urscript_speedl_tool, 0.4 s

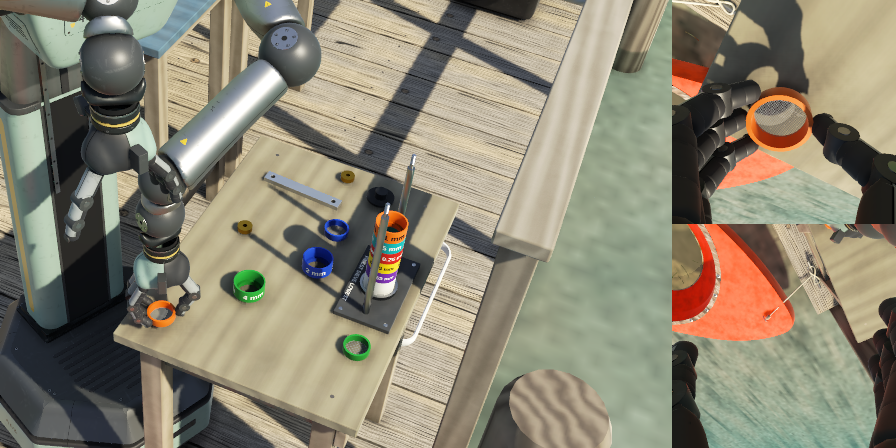R -187 902 927, 0 100 0, 72 0 69, 126, tips 0 -75 145, 23 74 147, 0 74 147, -23 74 147. L -156 1298 1085, 1 100 0, 99 0 14, 45, tips 0 29 144, 23 -25 146, 0 -34 147, -23 -26 146. Base. Camera 1334, 8 70 71, 99 -11 0

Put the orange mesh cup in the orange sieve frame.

speedl(in_tool([0.000, 0.001, 0.000, 0.00, 0.00, 0.00]), a=5) # right
rq_move(0) # right
set_thumb([0.000, 0.000, 0.000]) # right
set_index([0.000, 0.000, 0.000]) # right
set_middle([0.000, 0.000, 0.000]) # right
set_ring([0.000, 0.000, 0.000]) # right
speedl(in_tool([0.030, 0.186, -0.124, 0.00, 0.00, 0.00]), a=5) # left
rq_move(194) # left
set_thumb([0.000, 0.006, 0.001]) # left
set_index([0.000, -0.008, 0.002]) # left
set_middle([0.000, -0.006, 0.003]) # left
set_ring([0.000, -0.008, 0.002]) # left
set_base([0.000, 0.000, 0.000])
